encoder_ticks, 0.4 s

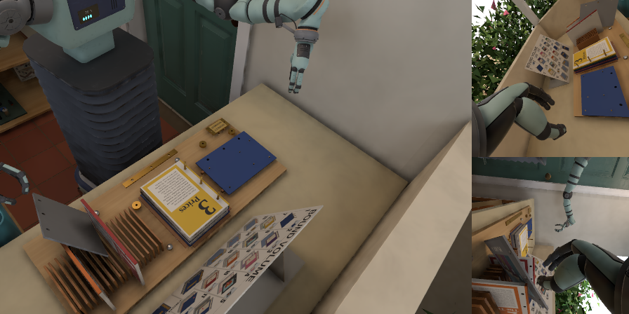R joints -9 42 44 98 141 -98 -82, 364 -491 209, 79 12 -60, 10 94 33, 20, tips 13 23 104, 18 55 105, 4 56 106. L joints 74 22 3 46 84 -112 -11, 658 175 278, 0 0 -100, -53 85 0, 39, tips 12 -14 104, 18 -65 105, 4 -65 106. Torso joints 291. Base. Camera 910 -554 858, -29 55 -78, 81 58 10
1949,2525,2548,3165,3652,933,1110,20,13,23,104,18,55,105,4,56,106,2895,2296,2078,2566,3001,777,1927,39,12,-14,104,18,-65,105,4,-65,106,291,0,0,2048

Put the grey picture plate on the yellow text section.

1962,2487,2528,3124,3642,926,1063,20,13,23,104,18,55,105,4,56,106,2894,2296,2078,2568,3002,776,1929,39,12,-13,104,18,-66,105,4,-66,106,291,0,0,2048
